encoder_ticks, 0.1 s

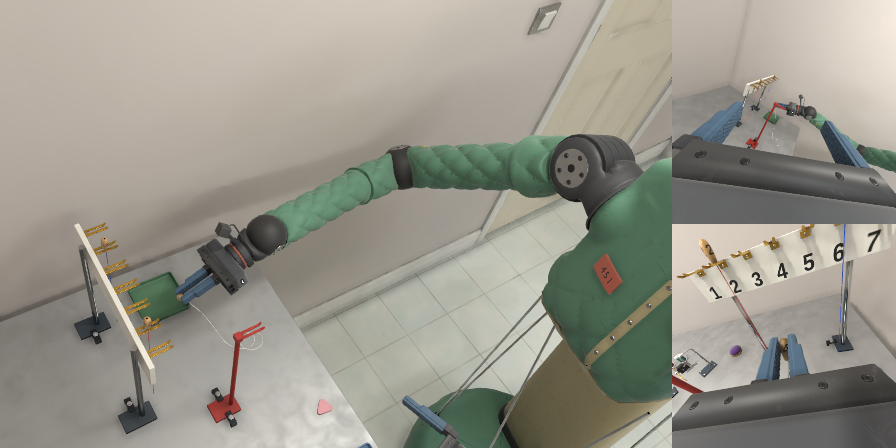R joints 16 46 -17 107 -146 31 20, 867 -391 201, 93 27 -26, 26 -96 -7, 12. L joints 32 35 -19 126 -100 52 -2, 699 85 449, 41 -91 -11, -88 -42 22, 110. Torso joints 761. Camera 1073 349 1419, -37 -52 -77, -90 40 16
2232,2571,1858,3269,388,2405,2275,12,2410,2441,1833,3486,914,2635,2026,110,761

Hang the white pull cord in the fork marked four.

2239,2568,1868,3250,386,2303,2254,0,2410,2441,1833,3486,914,2636,2027,110,760
